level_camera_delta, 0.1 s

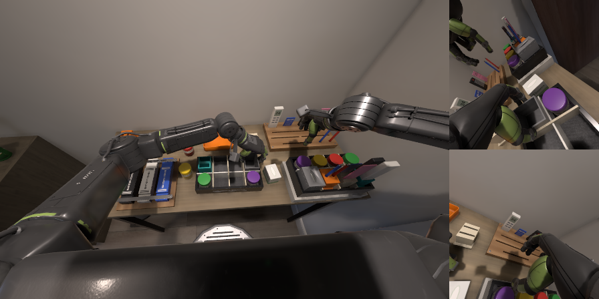R 292 419 350, 0 100 0, 19 0 98, 57, tips 15 11 125, 24 83 126, 6 83 126, -10 40 66, -22 39 59. L 111 537 313, 0 100 0, -100 0 -4, 53, tips 15 -12 125, 24 -80 125, 6 -80 125, -10 -42 56, -22 -42 51. Base. Head -3 56. Camera 620, 0 83 56, 100 0 0

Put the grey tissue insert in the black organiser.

R500500500500500500499t500500500i500501500r500500500l501501500 L500500500500500500485t500495499i500502499m500503499r500499500l500500500 E500500
